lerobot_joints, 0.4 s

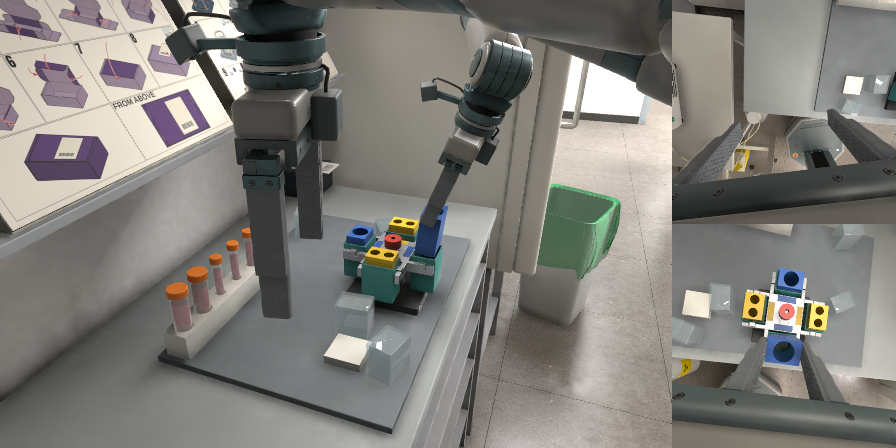R joints 110 42 -108 137 -100 87 -72, 499 -214 1094, 31 -16 -94, -25 -96 9, 49. L joints 122 33 -112 90 -64 87 -129, 635 204 1231, 0 0 -100, 0 -100 0, 128. Torso joints 788. Base. Camera 523 620 1484, 15 -88 -45, -99 -16 -2
{"right_j1.pos": 110.5, "right_j2.pos": 41.8, "right_j3.pos": -107.7, "right_j4.pos": 136.8, "right_j5.pos": -100.0, "right_j6.pos": 87.0, "right_j7.pos": -72.0, "right_grip.pos": 38, "left_j1.pos": 122.1, "left_j2.pos": 33.1, "left_j3.pos": -111.9, "left_j4.pos": 89.8, "left_j5.pos": -63.6, "left_j6.pos": 87.3, "left_j7.pos": -129.0, "left_grip.pos": 100, "t1.pos": 788.0, "forward.pos": 0.0, "left.pos": 0.0, "turn_left.pos": 0.0}

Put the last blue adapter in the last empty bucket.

{"right_j1.pos": 108.9, "right_j2.pos": 43.0, "right_j3.pos": -107.7, "right_j4.pos": 136.1, "right_j5.pos": -100.4, "right_j6.pos": 85.2, "right_j7.pos": -73.4, "right_grip.pos": 34, "left_j1.pos": 122.1, "left_j2.pos": 33.0, "left_j3.pos": -111.9, "left_j4.pos": 89.8, "left_j5.pos": -63.6, "left_j6.pos": 87.3, "left_j7.pos": -129.0, "left_grip.pos": 100, "t1.pos": 788.0, "forward.pos": 0.0, "left.pos": -0.1, "turn_left.pos": 0.0}
